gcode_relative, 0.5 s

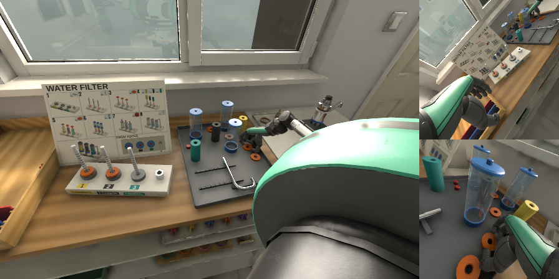R 369 -623 3, 3 29 -96, 100 -8 0, 22, tips 17 21 106, 17 72 107, 6 44 67, -10 40 60, -21 40 54. L 496 154 262, -1 0 -100, -58 81 0, 50, tips 15 -14 124, 21 -79 125, 4 -79 125, -12 -80 122, -27 -82 109. Base. Head -45 37. Camera 93 -62 542, 52 -57 -64, -71 -70 5

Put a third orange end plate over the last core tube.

T1 G91 G1 X21.2 Y-17.3 Z73.3 A-0.2 B-0.2 C9.5 S7.4
T1 M100 (index) -0.5 -1.1 0.1
T1 M100 (middle) 0.0 1.1 -2.4
T1 M100 (ring) 0.1 0.9 -0.5
T1 M100 (little) -0.7 1.3 -1.9
T2 G91 G1 X0.0 Y0.0 Z0.0 A0.0 B0.0 C0.0 S50.2
